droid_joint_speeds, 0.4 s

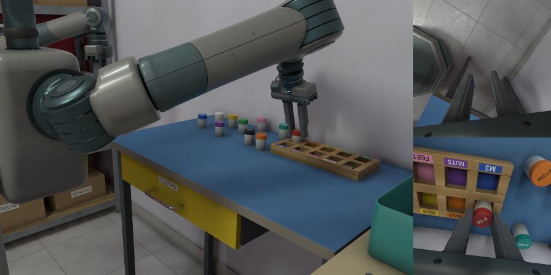R joints 117 31 -122 88 99 -63 52, 746 -217 834, 31 -1 -95, -1 100 -1, 32. L joints 119 77 -94 123 109 -106 -2, 422 432 907, 0 0 -100, 77 64 0, 30. Torso joints 486. Base. Camera -170 -836 1155, 63 72 -30, 75 -66 1

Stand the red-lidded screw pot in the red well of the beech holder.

[0.00, 0.00, 0.00, 0.00, 0.00, 0.00, 0.00, 0.63, 0.00, 0.00, 0.00, 0.00, 0.00, 0.00, 0.00, 0.77, 0.000, 0.000, 0.000, 0.000]
